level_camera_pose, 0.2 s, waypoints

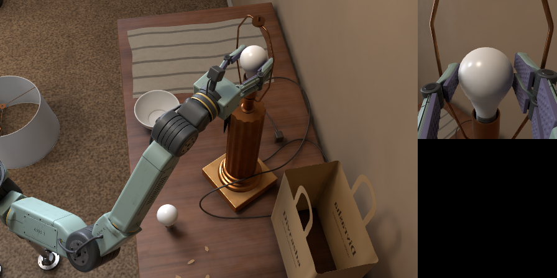R 98 780 682, 65 0 76, 76 0 -65, 62. Camera 1338, 0 85 53, 100 0 0
R524695421565500576576500435062

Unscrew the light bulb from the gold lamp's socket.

R524695421585500552552500415070
